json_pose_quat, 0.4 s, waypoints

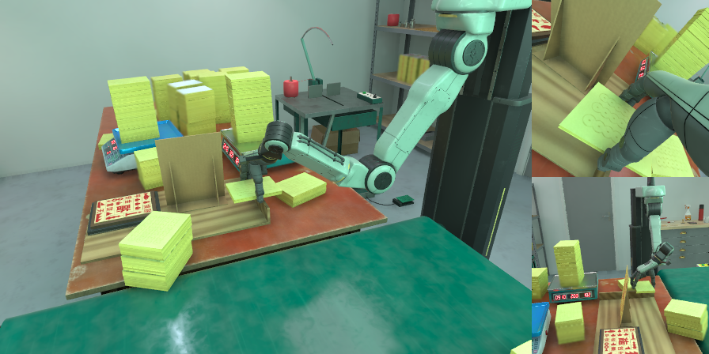R 584 -304 884, 1 -12 -99, -18 -98 11, 104, tips 20 -4 149, 30 120 151, 8 119 150, -14 52 68. Base. Camera 1111 614 1439, -48 -76 -44, -83 55 -4
{"arm": {"position": [0.584, -0.304, 0.884], "rotation": [0.058, 0.994, -0.090, 0.012], "gripper": 0.104, "thumb": [0.020, -0.004, 0.149], "index": [0.030, 0.120, 0.151], "middle": [0.008, 0.119, 0.150], "ring": [-0.014, 0.052, 0.068]}, "base": [0.000, 0.000, 0.000]}

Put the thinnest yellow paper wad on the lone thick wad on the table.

{"arm": {"position": [0.482, -0.310, 0.878], "rotation": [0.052, 0.999, 0.005, 0.010], "gripper": 0.089, "thumb": [0.019, 0.004, 0.150], "index": [0.030, 0.116, 0.152], "middle": [0.008, 0.115, 0.150]}}
